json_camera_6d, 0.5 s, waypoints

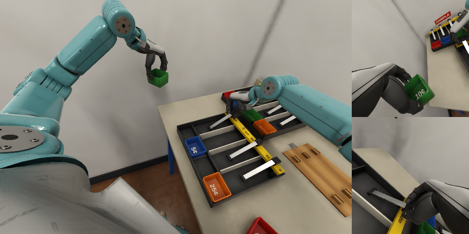R 248 -15 585, 2 70 71, -31 -67 67, 14, tips 14 31 124, 22 60 124, 4 61 124. L -75 -176 540, 0 69 72, -59 59 -56, 54, tips 15 -12 124, 21 -80 126, 4 -81 125. Base. Camera 487, 0 -69 -72
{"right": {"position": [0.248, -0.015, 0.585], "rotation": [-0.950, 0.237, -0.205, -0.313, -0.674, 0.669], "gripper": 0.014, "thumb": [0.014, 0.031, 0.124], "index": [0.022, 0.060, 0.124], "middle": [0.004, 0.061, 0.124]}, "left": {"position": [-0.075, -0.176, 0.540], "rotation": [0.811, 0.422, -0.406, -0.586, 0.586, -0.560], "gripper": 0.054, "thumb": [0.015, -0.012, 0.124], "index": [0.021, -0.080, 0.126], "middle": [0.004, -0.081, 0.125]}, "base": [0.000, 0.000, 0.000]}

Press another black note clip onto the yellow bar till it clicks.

{"right": {"position": [0.248, -0.015, 0.583], "rotation": [-0.949, 0.236, -0.209, -0.315, -0.663, 0.680], "gripper": 0.000, "thumb": [0.018, 0.058, 0.114], "index": [0.021, 0.047, 0.120], "middle": [0.005, 0.053, 0.122]}, "left": {"position": [-0.074, -0.177, 0.543], "rotation": [0.811, 0.422, -0.406, -0.585, 0.584, -0.562], "gripper": 0.039, "thumb": [0.015, -0.023, 0.123], "index": [0.021, -0.074, 0.125], "middle": [0.004, -0.076, 0.124]}, "base": [0.000, 0.000, 0.000]}
